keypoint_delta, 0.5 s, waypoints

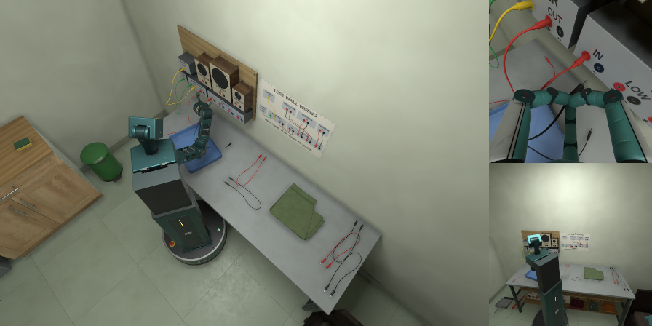R -271 1333 1249, 13 69 72, 93 16 -33, 0, tips 0 -10 138, 5 3 135, -9 5 138. Base. Camera 1620, 0 86 52, 100 0 0

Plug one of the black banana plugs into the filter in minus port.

R508499513500497503508498499t500516487i485491486m520489481 B500500500
